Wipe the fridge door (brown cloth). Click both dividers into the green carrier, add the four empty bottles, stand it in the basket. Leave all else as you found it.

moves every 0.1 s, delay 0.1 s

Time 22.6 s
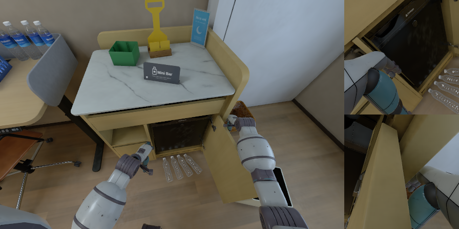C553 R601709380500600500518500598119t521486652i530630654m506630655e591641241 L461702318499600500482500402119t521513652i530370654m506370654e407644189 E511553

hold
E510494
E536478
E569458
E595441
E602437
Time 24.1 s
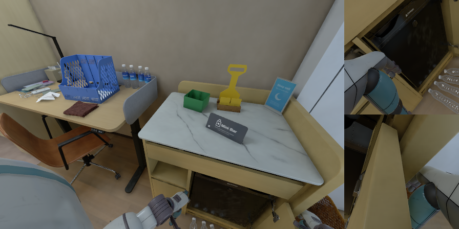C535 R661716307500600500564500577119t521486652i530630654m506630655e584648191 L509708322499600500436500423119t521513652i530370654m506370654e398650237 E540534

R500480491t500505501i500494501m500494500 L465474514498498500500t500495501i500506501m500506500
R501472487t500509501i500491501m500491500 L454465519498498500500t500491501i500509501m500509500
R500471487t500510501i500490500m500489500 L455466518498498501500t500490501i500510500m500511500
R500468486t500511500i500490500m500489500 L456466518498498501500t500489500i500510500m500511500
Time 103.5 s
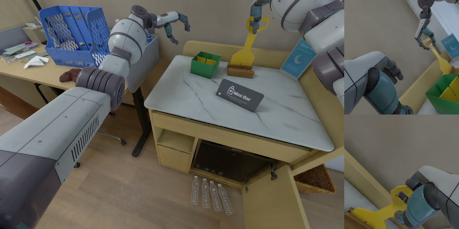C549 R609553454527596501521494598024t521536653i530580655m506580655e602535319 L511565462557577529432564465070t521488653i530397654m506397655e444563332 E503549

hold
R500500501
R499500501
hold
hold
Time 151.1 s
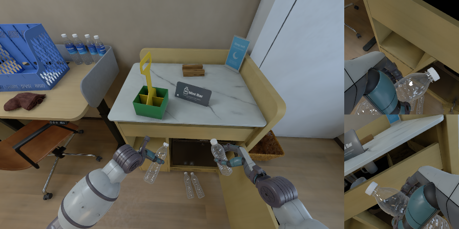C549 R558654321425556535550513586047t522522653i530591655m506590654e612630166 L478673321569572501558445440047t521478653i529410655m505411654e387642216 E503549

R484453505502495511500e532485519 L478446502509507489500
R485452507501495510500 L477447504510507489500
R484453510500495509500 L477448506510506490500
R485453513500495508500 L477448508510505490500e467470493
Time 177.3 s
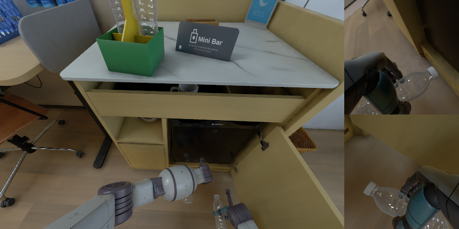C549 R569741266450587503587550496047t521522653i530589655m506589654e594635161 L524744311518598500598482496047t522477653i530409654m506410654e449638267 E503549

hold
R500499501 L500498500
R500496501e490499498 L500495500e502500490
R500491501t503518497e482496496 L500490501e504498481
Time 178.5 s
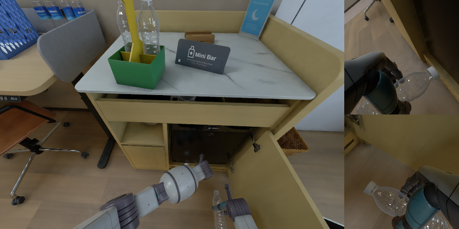C549 R569741273450587503586550496047t522522653i530589655m506589654e580641162 L524743317518598499598482495047t522477653i530409654m506410654e454644258 E503549

R500479500e490481498 L500478500e506479489
R500478500e490481498 L501477500e506479489
R500478500e491481499 L501478500e507479490
R500477500e490481498 L500478500e506479491
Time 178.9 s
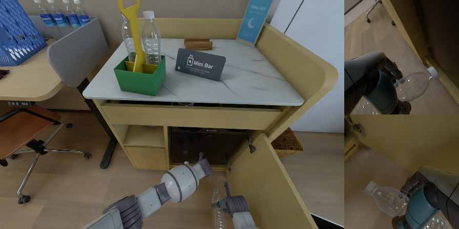C549 R570742275450587503586550496047t522522653i530589655m506589654e576643165 L524744320518598499598482495047t522477653i530409654m506410654e456645256 E503549

R500478501e491481499 L499479499e505479491
R500477501e491481499 L500477500e505479491
R500479500e491481499 L501478500501500500500e506479492
R500478499e491481498 L501478500e506479492
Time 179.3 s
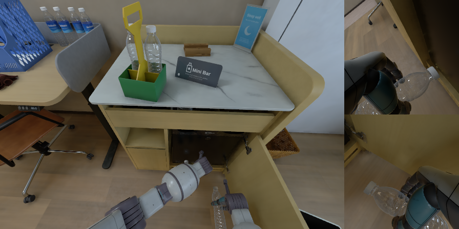C549 R570743278450587503586550496047t522522653i530589655m506589654e572645167 L524745322518598499598482495047t522477653i530409654m506410654e459646255 E503549

R500477500e491481498 L500477500e506479492
R500477500e491481499 L499478500e506479492
R500478501e491481500 L499477500e506479493
R500478500e491481499 L500477500e507479493
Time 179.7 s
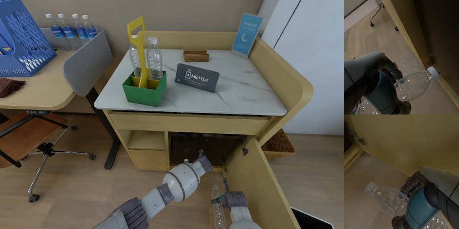C549 R570743281450587503586550496047t522522653i530589655m506589654e569647169 L524745325518598500598482495047t522477653i530409654m506410654e461647254 E503549

R500476500e490481499 L501476500e507479492
R500477499e491481499 L501477500e507479492
R500477500e491481499 L500477500e507479492
R500477500e490481500 L499477500e507479492
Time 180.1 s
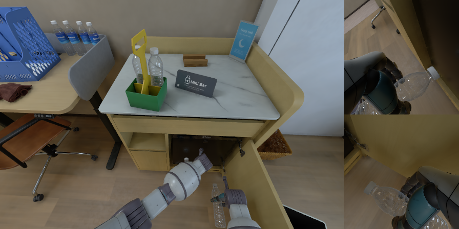C549 R570743283450587503586550496047t522522653i530589655m506589654e565648171 L525745327518598500598482495047t522477653i530409654m506410654e463648253 E503549

R500478500e489480500 L500478500e508478493
R500478500e488480500 L500478499e509477492
R500478499t500518497e487479500 L500477499e510477491
R500479499e486479501 L500479499e511476490
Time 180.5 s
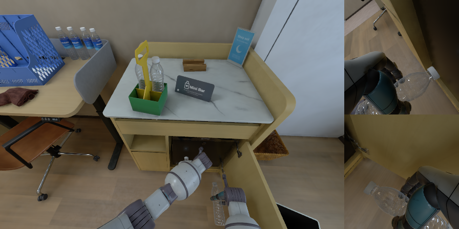C549 R570743285450587503586550496047t522522653i530589655m506589654e561650173 L525745330518598500598482495047t522477653i530409654m506410654e466649252 E503549

R500483498e487479502 L500484498e513475492
R499488498e486484502 L501489498500500501500e513480492
R499494497e486491502 L500494497e511489491
R500499497499500500500e488498501 L500499497e508497491
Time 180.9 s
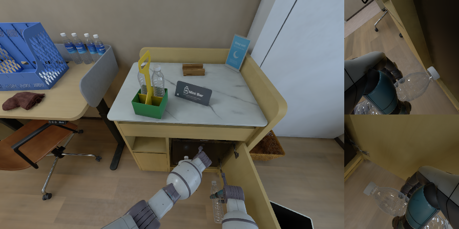C549 R570746288450586503586550496047t521522653i530589655m506589654e556652177 L525748332518598500598482495047t522477653i530409654m506410654e471649252 E503549

R500499499 L500499499500500500500
hold
hold
R500496503500499499500 L498496501501500500500t500483497
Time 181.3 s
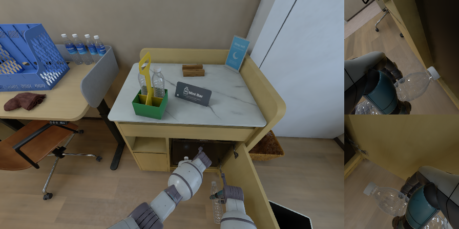C549 R570747287450586502586550496047t521522653i530589655m506589654e552652177 L525749331517598499598483495047t522477653i530409654m506410654e473649250 E503549

R497482511499498497500e519500503 L491481499504502497500e470509489
R493466520498497494500e539501509 L483465496508505493500e451516472
R490454526498495492500e553500515 L477454494511507490500e441517462
R487451526498494492500e557498521 L476450492512507490500e442513460
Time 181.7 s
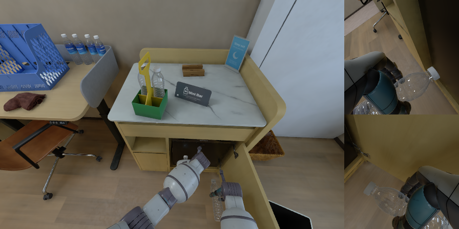C549 R569741291454589500589546497047t521522653i530589655m506589654e559652178 L521742331521598504597479491047t521477653i530409654m506410654e463653245 E503549

R486449525500494492500e545499522 L475448493513508490500e441508464
R484449523501494491500e523500520 L475449494513508489500e442504467
R481449520504493492500e507502515 L474449494513508488500e442500469
R479448518506493492500t502518497i499488497e502502511 L473448494513508488500e442496471
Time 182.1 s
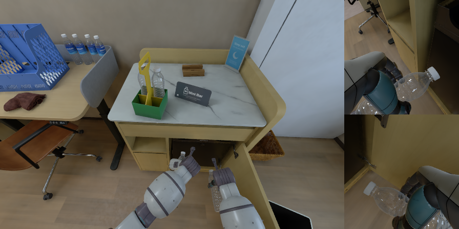C549 R564721300466594497594534504047t521522653i530589655m506589654e575652186 L512722329536592518592469476047t521477653i530409654m506410654e440656229 E503549

R478448515508493492500e496502506 L472449493513508488500e441492472
R477448514510493492500e490502503 L472450494513508488500e441488474
R476449512511493492500e492502500 L470451494514508488500e439484475
R475450510513493492500e497501501 L469452495514508487500e437480475
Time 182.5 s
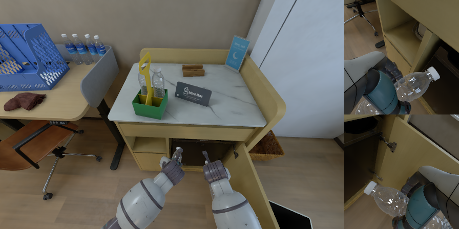C549 R556700307477597505596522516047t521522653i529589654m506589654e574653188 L502701327552581528583461460047t521477653i530409654m506410654e417654219 E503549

R474450509514494493500e500500501 L468452495514509487500e436475477
R473450509515494493500e500500501 L467452496515509487500e436470479
R473451509516494494500e500500501 L467452498515508488500e437466481
R472452508517494494500e500500501 L467453499514508488500e441463484
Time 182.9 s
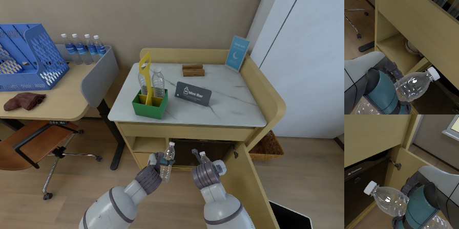C549 R547680311486597522596508527046t521522653i529589654m506588654e574653189 L491681325567565535571458443047t521477653i530409654m506410654e392644209 E503549

R472452508518495495500e499500502 L469452501513508489500e445462487
R472452509519496496500e497501503 L470451502513507490500e450461490
R473453510519496498500e496502505 L472450504513506491500e455461493
R473454511519497499500e495502506 L473450504513506491500e459461494
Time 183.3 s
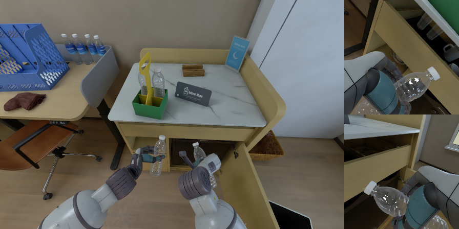C549 R536660315491590543594493534046t521522653i529589654m506588654e573653190 L479662325579548538558460429047t521477653i530409654m506410654e370630204 E503549

R472454512520497500500e493503508 L475449506512506491500e463462495
R472454513520498501500e497503515 L476449506511505492500e468464496
R473455514520498503500e501503521 L477449508511504493500e472466497
R475455516519497504500e499503522 L478448508511504493500
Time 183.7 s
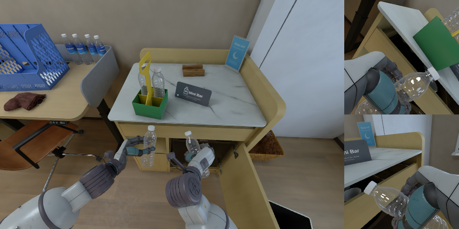C549 R525641320490575565592483534046t521522653i529589654m506588654e571654194 L469640327587532538548467419047t521477653i530409654m506410654e355614203 E503549

R476455517518496506500e494504520 L479449509511504493500
R476454517517496508500e496503526 L479448510511504493500t502483497i499511498
R477454518517496509500e507501540 L479448511511504494500
R478455519515495509500e508500542 L480448513510503494500
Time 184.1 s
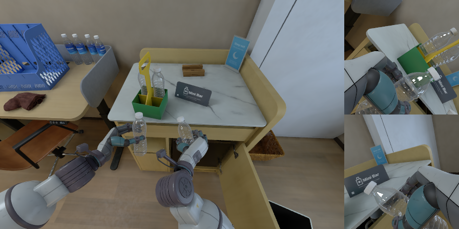C549 R515622327482556581592482534046t521522653i529589654m506588654e569656203 L460619330591519536540476412047t521477653i530409654m506410654e345601203 E503549

R480455520514493510500e501500535 L482449515510502494500
R480454519513492511500e495500529 L483449515510502494500
R481453518513491511500e507496542 L483450517510502495500
R482453518512490511500e513493549 L484450520510501495500
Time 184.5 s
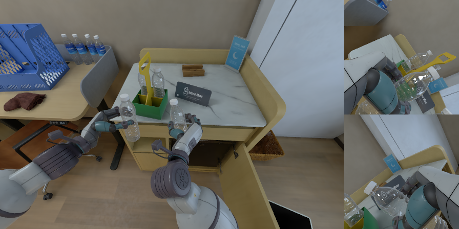C549 R505603335468536588592487538046t521522653i529589654m506588654e569656218 L453598335594507534535485407047t521477653i529409654m506410654e340593204 E503549

R483453519511490511500e508493544 L486452525509499496500
R483454519511489511500e498494536 L488454529508498497500
R482453518511489511500e496494533 L490457534507496498500
R481454518511489511500e507488544 L493464540506494500500
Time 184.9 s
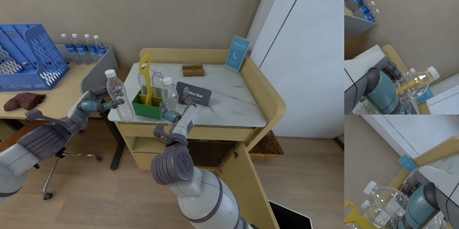C549 R497583343453516587587494549046t521522653i529589654m506588654e571653236 L447578345594499534534495406047t521477653i529409654m506410654e338589211 E503549

R481463521509491510500e509484547 L503476538505494501500
R482479525506494507500e503487537 L515490530503495501500
R482495525e492493522 L524501521
R482502523e489496515 L526504514
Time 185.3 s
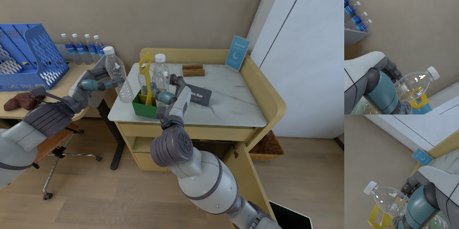C549 R489568351442499581581499558046t521522653i529589654m506588654e572648252 L448567359592497540540502408047t521477653i529409654m506410654e340594226 E503549

R487504516500499500500 L519505508
L509503503
R500501501 L502501500
hold
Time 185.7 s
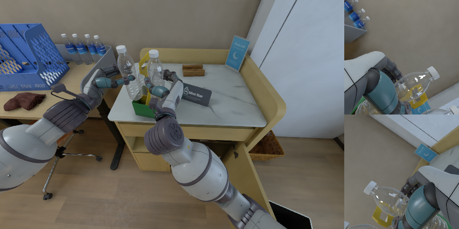C549 R484568358441498580580499559046t521522653i529589654m506588654e568647257 L455568364591496541541502409047t521477653i529409654m506410654e346601234 E503549

hold
L505504504499500500500
L511508508498500501500
L513511510
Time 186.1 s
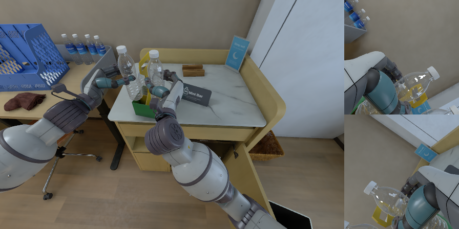C549 R484568358441498580580499559046t521522653i529589654m506588654e569647257 L456569364591497541541502409047t521477653i529409654m506410654e346602235 E503549

L511511508499500502500
L506512504
L502513501
Rt500518497 L500516500
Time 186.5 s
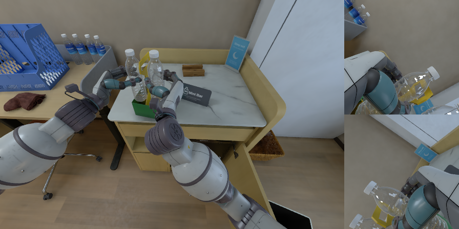C549 R484569358441498580580499559046t521522653i529589654m506588654e568647257 L460573367591499541541501409047t521477653i529409654m506410654e349605239 E503549

L500519500
L500524500
L500529500
L500533500
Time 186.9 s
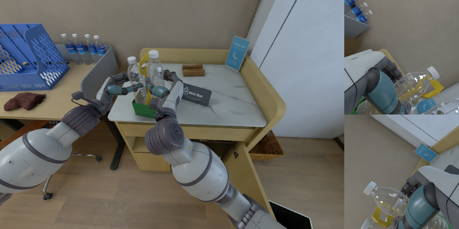C549 R484569358441498580580499559046t520522653i529589654m506589654e569647257 L460581367591499541541501409047t521477653i529409654m506410654e352610236 E503549

L500532500
L500526500
L500518500e503505495
L500509500e500500499
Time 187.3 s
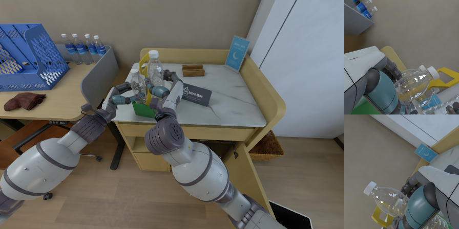C549 R484569358441498580580499559046t520522653i529589654m506589654e569647257 L460593367591499541541501409047t521477653i529409654m506410654e357617230 E503549

Le499499500
L500501500499500500500t500483497m500506499
hold
hold
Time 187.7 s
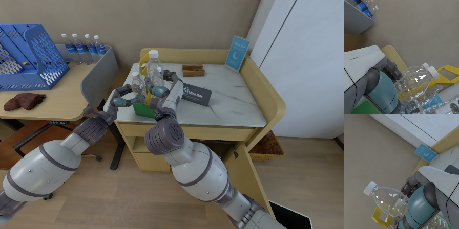C549 R484568358441498580580499559046t520522653i529589654m506589654e568647257 L460596367591499541541501409047t522477653i529409654m506410654e357617230 E503549

L500501500500500500500t500491499i500505499m500503499
Lt501500500i500501500m500500499
Lt500501500i500499500m500499500
hold
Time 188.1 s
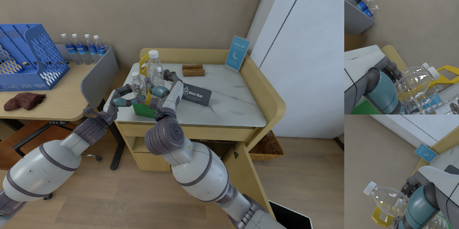C549 R484568358441498580580499559046t520522653i529589654m506589654e568647257 L460596367591499541541501409048t522478653i529408654m506409655e357617230 E503549

Lt499500500i500499500m500499500
Li500499500m500499500
Lt500504500i500495500m500495500
Lt500508500i500491500m500490500
Lm500492500
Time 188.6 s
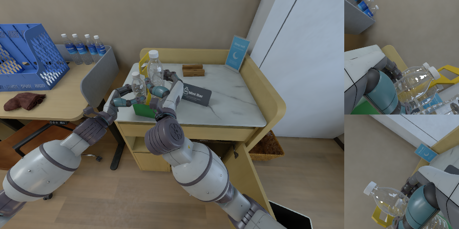C549 R484568358441498580580499559046t520522653i529589654m506589654e568647257 L460596367591499541541501409056t522481653i529404654m506405655e357617230 E503549

Rt502518497 Lt500503500i500496500
hold
Li500501500
hold
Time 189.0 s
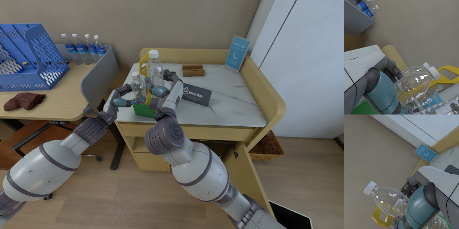C549 R484568358441498580580499559046t521522653i529589654m506588654e568647257 L460596367591499541541501409067t522486653i530398654m506399655e357617230 E503549

hold
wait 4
R498501503 L497500499
R493503508499500500500 L493500497
R489504511498500499500 L489500495
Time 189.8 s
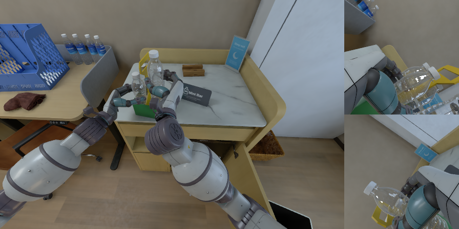C549 R483569358441498580580499559046t521522653i529589654m506588654e568647257 L460596367591499541541501409066t522486653i530399654m506399655e356616230 E503549

R488505512498501499500 L487500494
R490506510498501499500 L487500494
R493508508e495499504 L488500494
R496510505499500500500e501500501 L488500494
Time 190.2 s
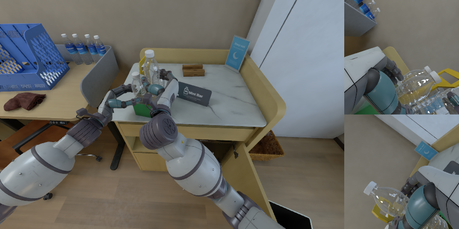C549 R479571362441501581581500559046t521522653i529589654m506588654e563647259 L455596365591499541541501409066t522486653i530399654m506399655e354614226 E503549

R498512502 L487500494
R499514500 L485501492
R500519499 L483500488
R500524499e509504486 L480500484
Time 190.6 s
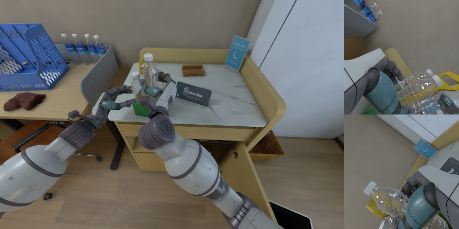C549 R478575364441501581581500559046t521522653i529589654m506588654e564647258 L450596362591499541541501409066t522486653i530399654m506399655e351611221 E503549

R500528500e511504485 L479500482
R500530500e510504485 L478500481
R500530500e509505484 L478501480
R500526500e507504486 L478501480
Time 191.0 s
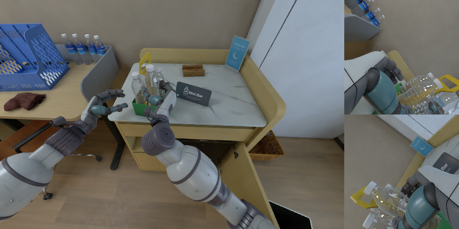C549 R478586364441501581581500559046t521522653i529589654m506588654e568649252 L441596355591499541541501409066t522486653i530399654m506399655e347606211 E503549

R500518500e504502490 L478500480
R500511500 L482500484
L491500492
R500502500
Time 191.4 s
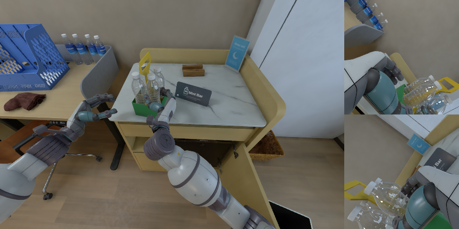C549 R478594364441501581581500559046t521522653i529589654m506588654e570650248 L433596347591500541541501409066t522486653i530399654m506399655e345600200 E503549

hold
hold
Rt501514498i500491498m500496499
Rt500505500i500497500m500499500
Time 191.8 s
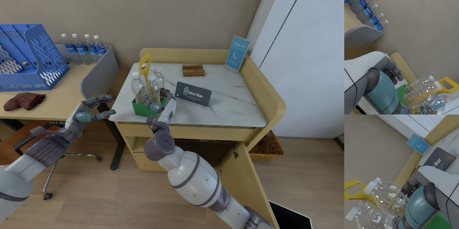C549 R478594364441501581581500559046t521522653i529589654m506588654e570650248 L432596347591499541541501409066t522486653i530399654m506399655e345600199 E503549

Rt500499500i500501500m500501500
hold
Ri500501500m500501500
Rt500500499m500501500
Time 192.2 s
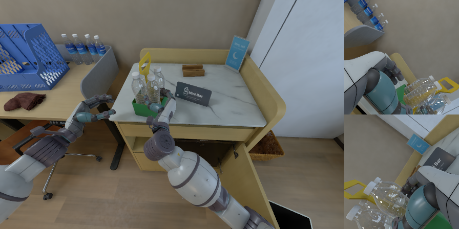C549 R478595364441501581581500559051t521519653i529591654m506590654e570650248 L432596347591499541541501409066t522486653i530399654m506399655e345600199 E503549

Rt500498500i500502500m500503500
Rt500495500i500508500m500509500
Rt500493500i500511500m500510500
Rt500496500i501508500
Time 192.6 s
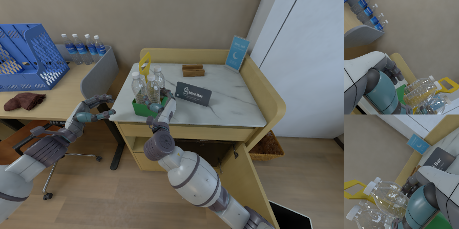C549 R478595364441501581581500559059t521516653i529596655m506596654e570650248 L432596347591499541541501409066t522486653i530399654m506399655e345600199 E503549

Rt501499500i501503500
Rt501502500
hold
Rt500501500
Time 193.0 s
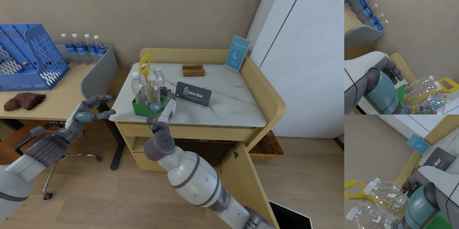C549 R478595364441501581581500559067t521514653i530602655m506601654e570650248 L432596347591499541541501409066t522486653i530399654m506399655e345600199 E503549

hold
hold
hold
hold
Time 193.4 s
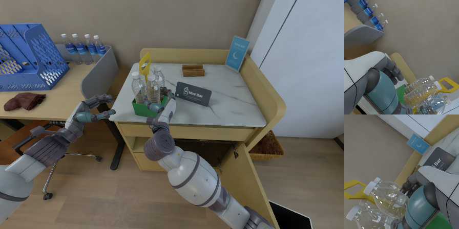C549 R478595364441501581581500559066t521514653i530601655m506601654e570650248 L432596347591499541541501409066t522486653i530399654m506399655e345600199 E503549

R501500499 L500501499
R504500493 L500506495500499500500
R509500487 L501511491
R512499483 L502514489500498500500
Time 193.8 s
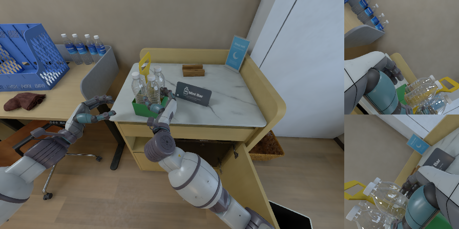C549 R479595362441501581581500559066t521514653i530601655m506601654e570651246 L432598346591499542542501409066t522486653i530399654m506399655e346600197 E503549

R513498482e515501489 L502513489
R513496481500500498500e517500490 L502514489500499500500
R513489481501500495500e516498494 L502514489500499500500
R511472482501501488500e512494509 L502515489500498500500
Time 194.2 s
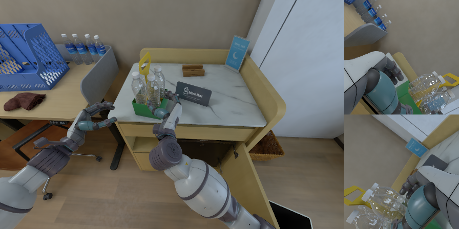C549 R484593354441502581581499559066t521514653i530601655m506601654e576651242 L433603341590499543543501410066t522486653i530399654m506399655e350605191 E503549

R507455484502501480500e507490529 L502514488
R501444490501500475500e502484548 L502513489500499500500
R495445497499498473500e497478560 L502514489500498499500
R489447504498495473500e494470569 L501514489
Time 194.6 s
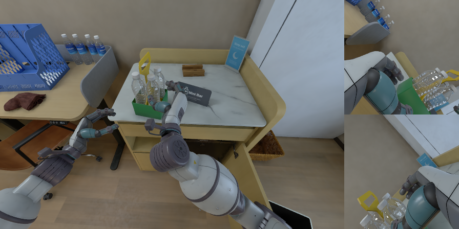C549 R487576349444517581578476558066t521514653i530601655m506601654e579647251 L434608337589499545546501411066t522486653i530399654m506399655e355609185 E503549

R485452509497493473500e493465572 L501514488500498500500
R482457512496491473500e493458571 L502513488500498500500
R479461513496489474500e494453567 L502514488500498500500
R480465514495487475500e497450561 L502513488500497500500
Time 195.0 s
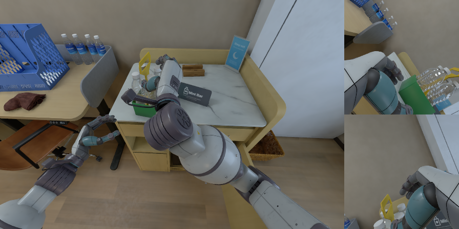C549 R481559352448541575557452567066t521515653i530601655m506601654e576634279 L435614332587498548548501413066t522486653i530399654m506399655e361613177 E503549

R481469514495487475500e499449555 L502513488500497500500
R483472512496486476500e502448549 L502513487500497499500
R484475509496485476500e504449542 L502513487500497500500
R488479508496484477500e507451535 L502513487500497500500
